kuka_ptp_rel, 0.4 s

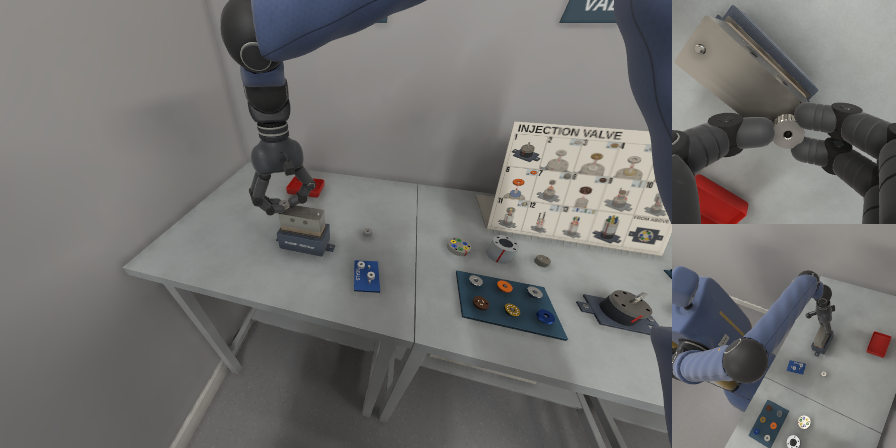R joints 130 5 -111 107 -62 33 75, 624 154 118, 0 1 -100, -47 88 0, 13, tips 0 -18 158, 15 17 159, -15 17 159. Torso joints 504. Base. Head 3 40. Camera 141 2 479, 76 4 -65, 5 -100 0

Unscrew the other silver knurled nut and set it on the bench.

PTP_REL {A1 3.64, A2 -1.47, A3 -4.97, A4 0.19, A5 7.08, A6 2.45, A7 -41.00}
GRIP(0.0)
SET_thumb({thumb_x 0.0, thumb_y -2.4, thumb_z 1.3})
SET_index({index_x 0.0, index_y 2.1, index_z 1.2})
SET_middle({middle_x 0.0, middle_y 2.2, middle_z 1.4})
SET_torso({t1 1.2})
